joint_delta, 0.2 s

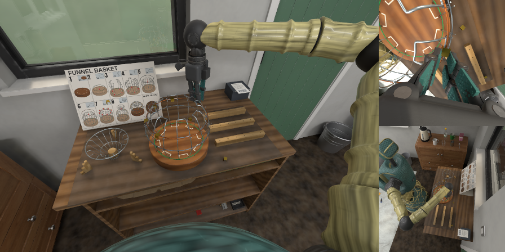R joints 116 41 75 108 -71 -89 15, 689 -135 1074, -3 -3 -100, 74 -67 0, 14. Torso joints 607. Base. Head -9 44. Camera 131 -13 1459, 71 -11 -70, -16 -99 0

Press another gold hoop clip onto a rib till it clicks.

R488502502505490506504486 T499 B500500500
